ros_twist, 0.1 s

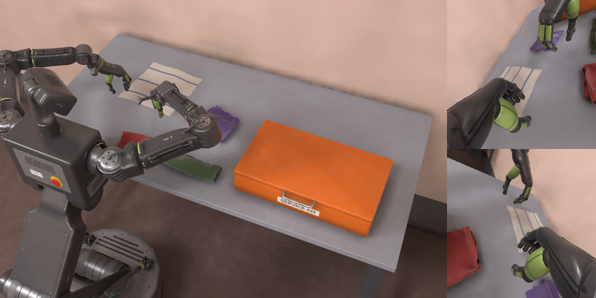R 467 -120 126, 4 3 -100, 69 72 5, 38, tips 15 20 124, 21 73 125, 4 73 125, -13 74 121, -28 76 110. L 515 99 126, -5 -7 -100, -71 70 -1, 39, tips 15 -20 125, 21 -73 125, 4 -73 125, -12 -73 122, -28 -76 109. Base. Camera -788 -1031 1562, 60 30 -74, 42 -91 -2

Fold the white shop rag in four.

right_twist: {linear: {x: 0.145, y: 0.037, z: 0.014}, angular: {x: 0.05, y: 0.02, z: -0.57}}
right_gripper: {position: 0.038}
right_thumb: {thumb_x: 0.000, thumb_y: 0.000, thumb_z: 0.000}
right_index: {index_x: 0.000, index_y: 0.000, index_z: 0.000}
right_middle: {middle_x: 0.000, middle_y: 0.000, middle_z: 0.000}
right_ring: {ring_x: 0.000, ring_y: 0.000, ring_z: 0.000}
right_little: {little_x: 0.000, little_y: 0.000, little_z: 0.000}
left_twist: {linear: {x: 0.118, y: 0.057, z: 0.007}, angular: {x: -0.04, y: -0.05, z: 0.59}}
left_gripper: {position: 0.039}
left_thumb: {thumb_x: 0.000, thumb_y: 0.000, thumb_z: 0.000}
left_index: {index_x: 0.000, index_y: 0.000, index_z: 0.000}
left_middle: {middle_x: 0.000, middle_y: 0.000, middle_z: 0.000}
left_ring: {ring_x: 0.000, ring_y: 0.000, ring_z: 0.000}
left_little: {little_x: 0.000, little_y: 0.000, little_z: 0.000}
cmd_vel: {linear: {x: 0.000, y: 0.000}, angular: {z: 0.00}}
